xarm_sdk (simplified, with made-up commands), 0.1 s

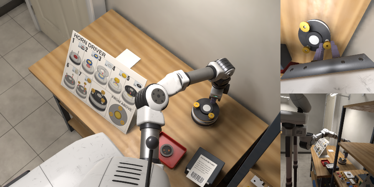R 808 258 903, 0 0 -100, 83 56 1, 24. Base. Camera 97 -155 2195, 31 42 -85, 79 -62 -1
arm.set_servo_cartesian([807.8, 257.6, 903.1, 179.7, -0.1, 123.9])
arm.set_gripper_position(182)
base.move(0.0, 0.0, 0.0)

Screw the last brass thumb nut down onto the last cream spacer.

arm.set_servo_cartesian([807.1, 258.3, 898.1, 179.7, -0.2, 123.9])
arm.set_gripper_position(159)
base.move(0.0, 0.1, 0.0)
